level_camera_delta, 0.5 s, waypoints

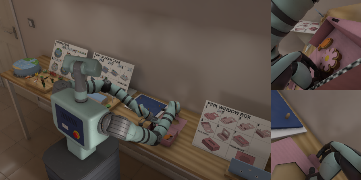R 287 1172 1407, 5 99 10, 45 -11 89, 18, tips 14 18 90, 14 60 91, 5 37 62. L 163 1181 1274, 26 96 8, -94 24 23, 0, tips 14 -35 90, 16 -42 91, 5 -38 53. Base. Camera 2043, 0 56 83, 100 1 0

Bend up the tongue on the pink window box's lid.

R494502490497500502496t500500500i501491499m500500500 L501506501501499500500t504482487i504516486m500500500 B500500500
